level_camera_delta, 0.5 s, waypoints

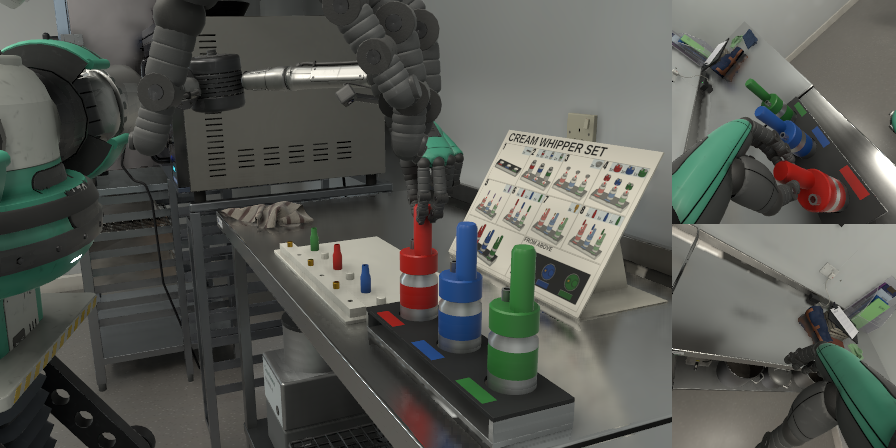R -28 28 287, -1 100 0, 99 1 -13, 96, tips 15 -12 123, 21 106 124, 4 106 125, -13 107 122, -28 104 102. L 119 220 922, -1 100 0, -29 0 96, 19, tips 15 -29 124, 24 -62 125, 6 -64 125, -10 -41 58, -22 -41 53. Base. Camera 426, -1 25 97, 100 3 0

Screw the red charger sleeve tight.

R501500500501499500500 L500502500500500500505t500504500i501497500m500497500r500499498l500499498 B500500500
